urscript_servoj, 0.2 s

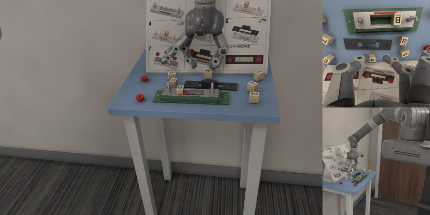R joints 47 78 42 73 -70 60 -107, 657 -235 73, -1 5 -100, -13 99 5, 36, tips 0 -31 176, 30 122 159, 0 29 179, -30 125 157. Torso joints 922. Base. Camera -114 -489 477, 72 40 -57, 42 -90 -11
servoj([0.8193, 1.3553, 0.7316, 1.2755, -1.2206, 1.0441, -1.8666])
rq_move(194)
set_thumb([0.000, -0.031, 0.176])
set_index([0.030, 0.122, 0.159])
set_middle([0.000, 0.029, 0.179])
set_ring([-0.030, 0.125, 0.157])
set_torso([0.922])
set_base([0.000, 0.000, 0.0000])

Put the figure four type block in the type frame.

servoj([0.7859, 1.3903, 0.7344, 1.1769, -1.2169, 1.0865, -1.9979])
set_index([0.030, 0.125, 0.157])
set_middle([0.000, 0.029, 0.178])
set_base([0.000, 0.000, 0.0001])
